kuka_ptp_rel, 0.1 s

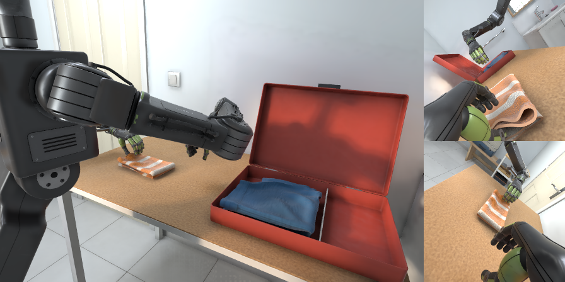R joints 66 32 -69 78 100 -73 -59, 507 -92 133, 0 0 -100, -11 99 0, 48, tips 15 16 124, 21 78 125, 4 79 125, -13 79 122, -27 81 110. L joints 40 54 -57 62 140 -72 -105, 463 279 46, 6 -48 -88, -11 87 -48, 42, tips 15 -18 124, 21 -75 125, 4 -75 125, -13 -76 122, -28 -77 110. Torso joints 466. Base. Camera -167 -682 501, 75 58 -33, 62 -78 4

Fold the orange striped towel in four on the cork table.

R: GRIP(48.1)
L: PTP_REL {A1 0.18, A2 0.69, A3 0.12, A4 -0.04, A5 -0.60, A6 -0.40, A7 0.04}
L: GRIP(41.8)
